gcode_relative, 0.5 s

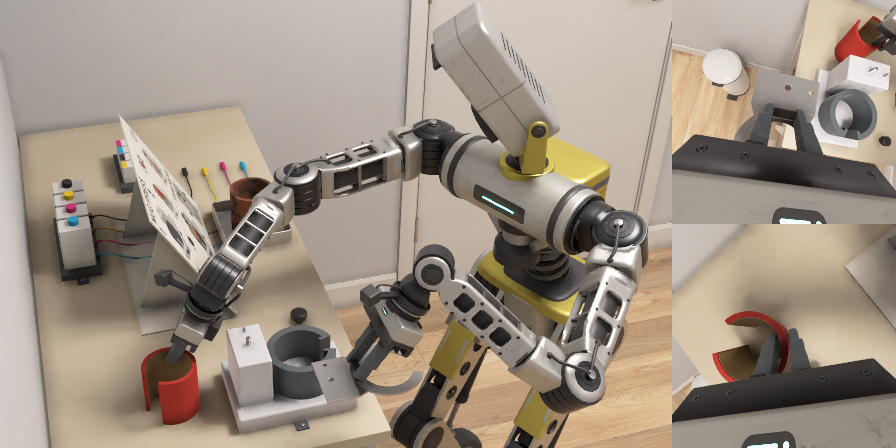R 664 -267 88, 28 -36 -89, -78 -62 0, 16. L 533 71 206, 51 -25 -82, -44 -90 0, 29. Base. Camera 1419 961 1355, -56 -60 -57, -73 68 1

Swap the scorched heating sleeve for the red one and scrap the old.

T1 G91 G1 X0.3 Y0.2 Z25.6 A0.0 B0.0 C0.0 S0.4
T2 G91 G1 X0.0 Y0.0 Z0.0 A0.0 B0.0 C0.0 S0.0
